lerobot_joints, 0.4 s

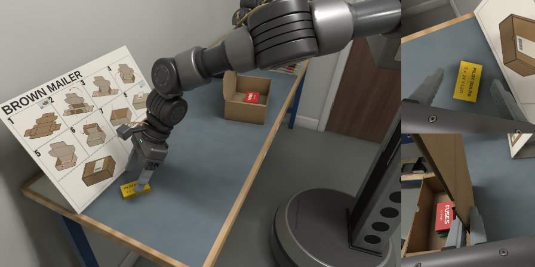R joints 79 29 -98 88 -31 24 59, 548 -11 136, -9 82 -57, 99 11 0, 7. L joints 89 42 -125 59 -48 -12 -21, 669 569 53, 35 36 -87, 72 -69 0, 74. Torso joints 813. Base. Camera 339 984 566, 27 -75 -60, -94 -33 -1
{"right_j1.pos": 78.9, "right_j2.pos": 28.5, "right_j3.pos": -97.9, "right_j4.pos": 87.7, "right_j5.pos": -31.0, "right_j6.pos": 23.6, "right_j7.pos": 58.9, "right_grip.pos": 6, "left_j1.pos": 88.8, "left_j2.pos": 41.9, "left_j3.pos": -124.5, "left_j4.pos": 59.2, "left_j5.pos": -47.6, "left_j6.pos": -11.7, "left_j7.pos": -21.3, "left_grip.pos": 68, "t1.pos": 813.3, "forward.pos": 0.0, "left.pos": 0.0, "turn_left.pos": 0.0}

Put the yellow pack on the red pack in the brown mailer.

{"right_j1.pos": 78.9, "right_j2.pos": 28.4, "right_j3.pos": -98.0, "right_j4.pos": 87.6, "right_j5.pos": -31.1, "right_j6.pos": 23.5, "right_j7.pos": 58.9, "right_grip.pos": 0, "left_j1.pos": 88.5, "left_j2.pos": 41.7, "left_j3.pos": -124.4, "left_j4.pos": 59.0, "left_j5.pos": -47.3, "left_j6.pos": -12.0, "left_j7.pos": -21.1, "left_grip.pos": 68, "t1.pos": 813.1, "forward.pos": 0.0, "left.pos": 0.0, "turn_left.pos": 0.0}
